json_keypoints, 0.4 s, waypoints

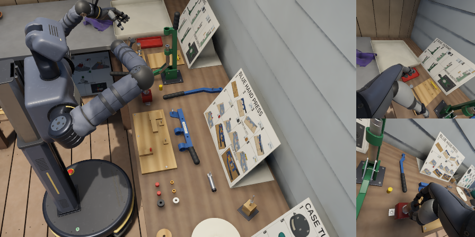R 433 102 111, 1 0 -100, 81 -59 1, 14, tips 15 27 124, 15 68 125, 7 44 74, -10 41 66, -21 39 60. L 412 412 259, 68 -41 -61, -42 -90 13, 96, tips 15 12 123, 21 -106 124, 4 -106 125, -13 -107 122, -28 -104 102. Base. Camera 217 -1043 1172, 21 62 -75, 95 -31 1
{"right": {"points": [432.2, 102.4, 230.5, 419.4, 112.4, 110.4, 447.1, 92.4, 110.6], "thumb": [15.5, 26.5, 124.3], "index": [15.3, 67.8, 125.4], "middle": [6.7, 43.7, 73.6], "ring": [-9.8, 40.6, 65.7], "little": [-21.1, 38.7, 59.6]}, "left": {"points": [330.5, 460.9, 332.1, 388.1, 360.1, 266.6, 436.3, 464.5, 251.1], "thumb": [15.0, 12.0, 123.1], "index": [21.1, -105.6, 124.2], "middle": [3.9, -106.2, 125.3], "ring": [-12.6, -106.9, 121.5], "little": [-28.2, -104.4, 102.2]}, "base": [0.0, 0.0, 0.000]}

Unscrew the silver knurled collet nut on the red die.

{"right": {"points": [433.9, 102.5, 229.9, 423.6, 104.8, 110.0, 443.0, 99.8, 109.9], "thumb": [16.0, 42.4, 119.8], "index": [17.7, 49.4, 120.1], "middle": [6.7, 43.8, 68.3], "ring": [-9.8, 40.6, 60.4], "little": [-20.1, 39.8, 54.3]}, "left": {"points": [331.6, 460.0, 332.1, 389.1, 359.2, 266.6, 437.4, 463.5, 251.1]}}
